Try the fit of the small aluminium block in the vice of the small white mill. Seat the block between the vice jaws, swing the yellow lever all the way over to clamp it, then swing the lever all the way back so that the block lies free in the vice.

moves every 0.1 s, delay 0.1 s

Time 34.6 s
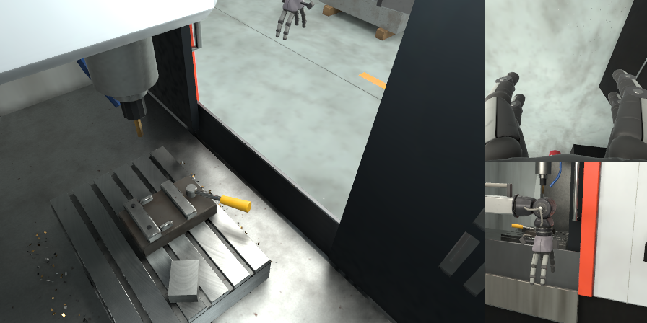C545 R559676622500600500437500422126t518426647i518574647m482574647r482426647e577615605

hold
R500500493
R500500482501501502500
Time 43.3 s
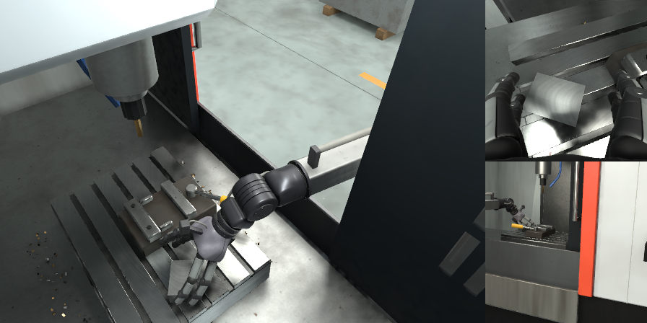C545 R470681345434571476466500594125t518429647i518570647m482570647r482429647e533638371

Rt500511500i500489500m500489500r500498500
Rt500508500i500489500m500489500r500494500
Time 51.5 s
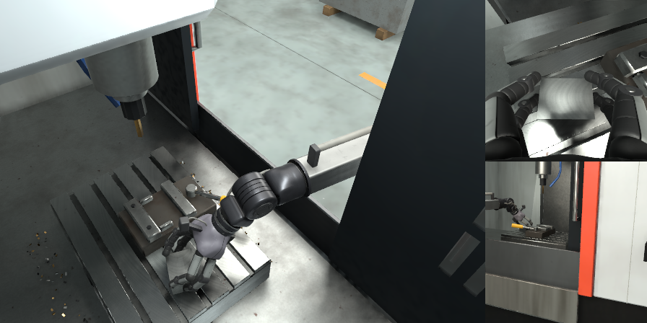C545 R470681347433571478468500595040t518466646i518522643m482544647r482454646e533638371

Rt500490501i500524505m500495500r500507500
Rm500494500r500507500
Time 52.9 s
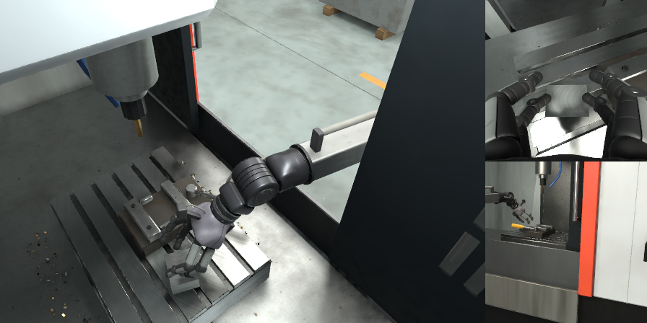C545 R470671347433571478468500595064t518460646i518540646m482533646r482467646e533627371

hold
hold
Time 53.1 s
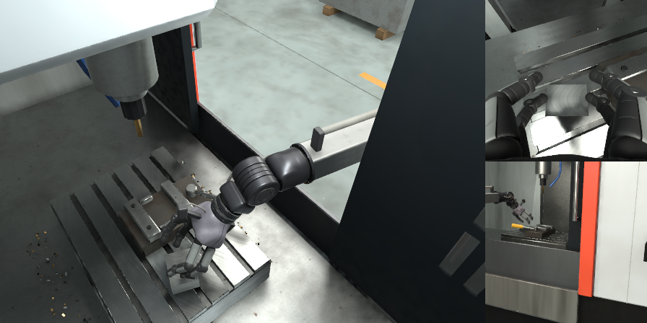C545 R470671347433571478468500595064t518460646i518540646m482539647r482461647e534627371

hold
R500501500500500499500t500495500i500505500m500506500r500494500
R500503500500500498500t500489500i500511500m500512500r500488500
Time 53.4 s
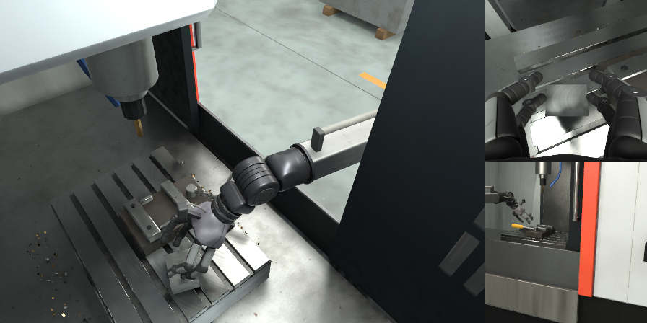C545 R470671347433571478468500595064t518460646i518540646m482539647r482461647e533627371

R500505500501500497500t500484500i500516500m500516500r500484500
R500506500502500496500t500484500i500516500m500516500r500484500
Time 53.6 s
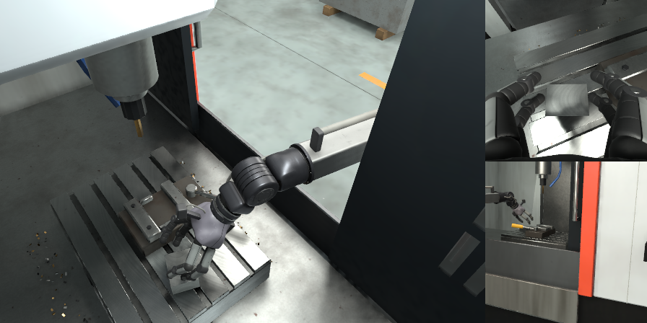C545 R470672347434572478468500595077t518453647i518546647m482546647r482454647e533627371

R500508500502500495500
R501509501502501494500t500495500
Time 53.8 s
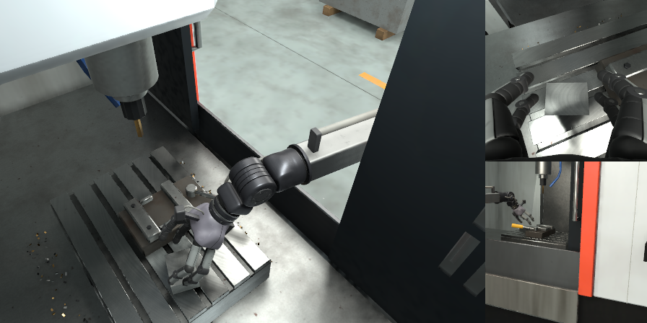C545 R470673347437574479468500595098t518443647i518556647m482556647r482444647e531627371

R501511501502501492500
R501512500503500491500
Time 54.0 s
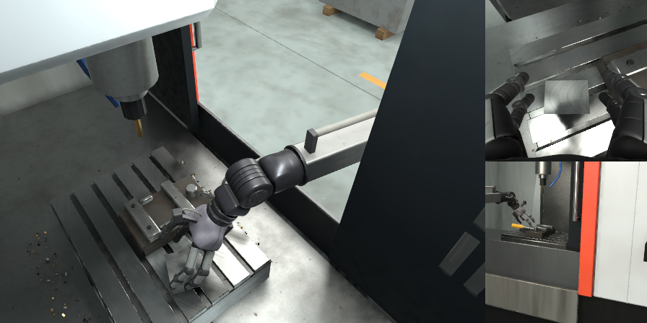C545 R470675347439577480469500595103t518440647i518559647m482559647r482441647e530627370

R500513501503500490500
R500512501503501490500
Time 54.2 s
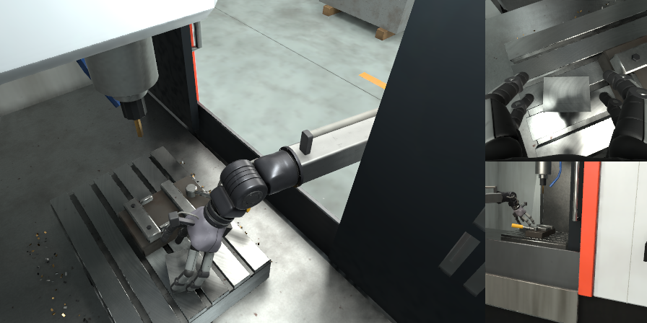C545 R471677347445581482469500595103t518440647i518559647m482559647r482441647e527627369

R501511501503501490500
R501510500503500490500
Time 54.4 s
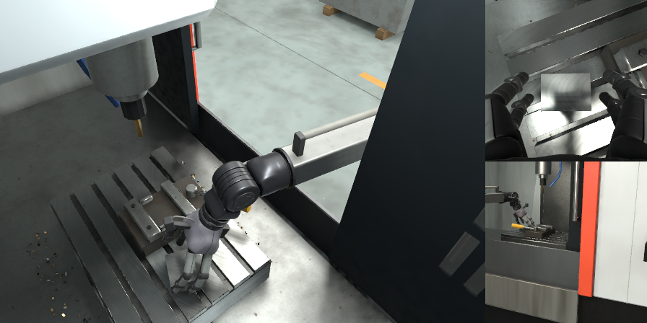C545 R471680347452587485470500595103t518440647i518559647m482559647r482441647e522627367

R500508501503500492500
R500506501502500494500
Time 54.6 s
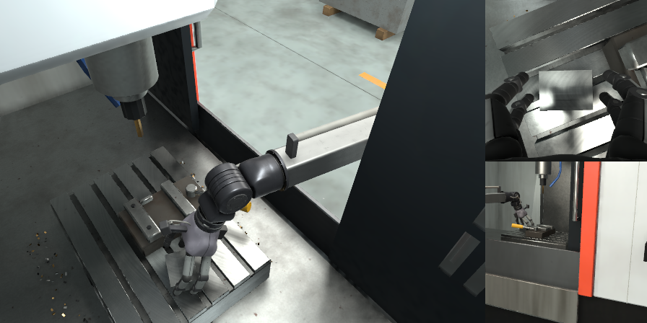C545 R471683347459590487470500595103t518440647i518559647m482559647r482441647e519627366

R501503500501500496500
hold
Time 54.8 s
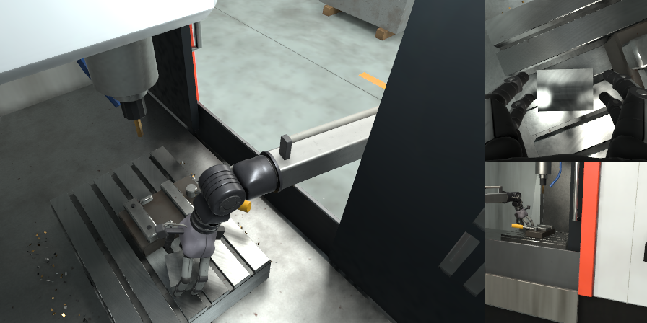C545 R472684348462592488470500595103t518440647i518559647m482559647r482441647e517627366

R500500500
hold
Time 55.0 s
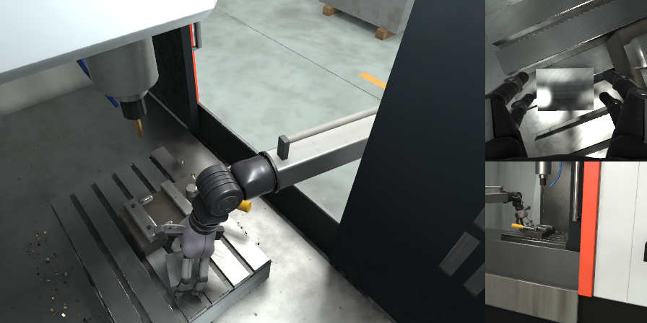C545 R472684348463592488470500595103t518440647i518559647m482559647r482441647e517627366

R500501500
R500503500
R500506500e500506499
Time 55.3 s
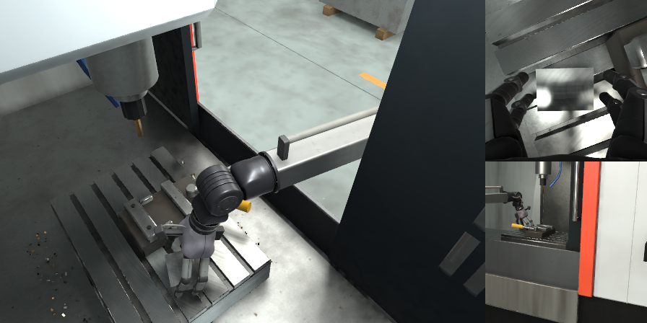C545 R472684348463592488470500595103t518440647i518559647m482559647r482441647e517628366

R500506500e500506499
hold
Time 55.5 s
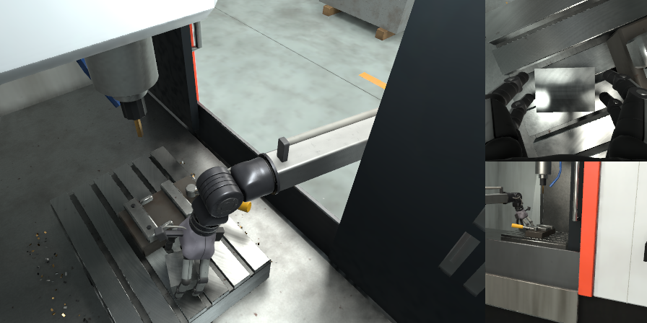C545 R472686348463592488470500595103t518440647i518559647m482559647r482441647e517629366

hold
hold
hold
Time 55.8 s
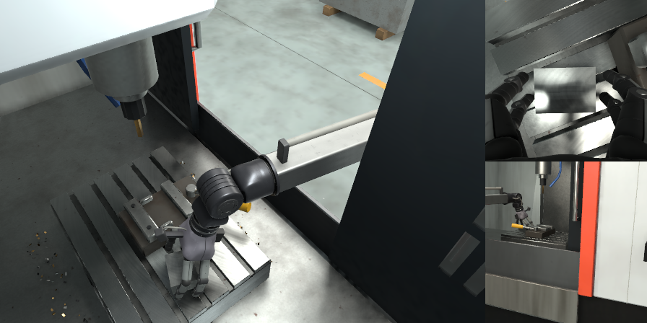C545 R472686348463592488470500595103t518440647i518559647m482559647r482441647e517629366

Rt500503500i500498500m500499500r500501500
R501500500t500509500i500493500m500494500r500506500
Rt500513500i500488500m500489500r500511500
R500500500i500488500m500489500r500511500
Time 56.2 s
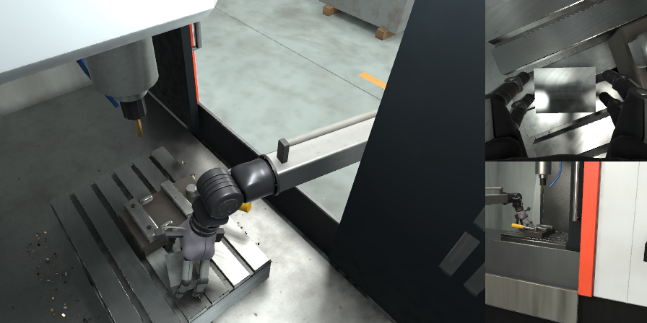C545 R472686348463592488470500595098t518443647i518558647m482558647r482442647e517629366

Rt500506500i500488500m500489500r500511500
Rt500503500i500489500m500489500r500511500
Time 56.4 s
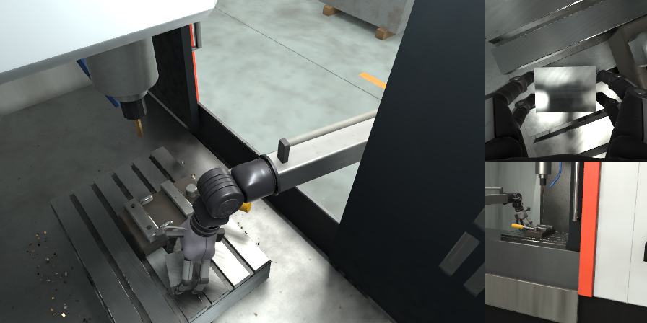C545 R472686348463592488470500595080t518452647i518548647m482549647r482451647e517629366

R499500500t500492500i500499500m500495500r500505500
Rt500503500i500485499m500487499r500514499
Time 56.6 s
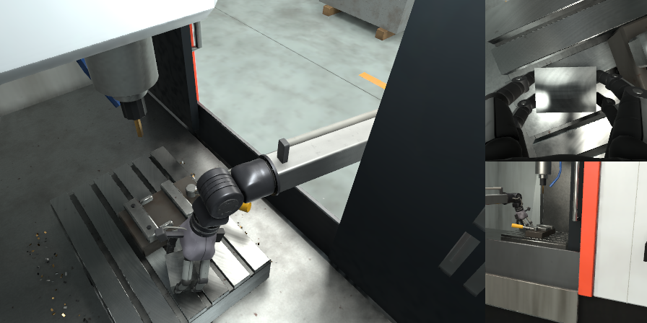C545 R472686348463592488470500595077t518452647i518546647m482546647r482453647e517629366

Rt500515499i500470495m500472495r500530495
Rt500527497i500459490m500460490r500542490
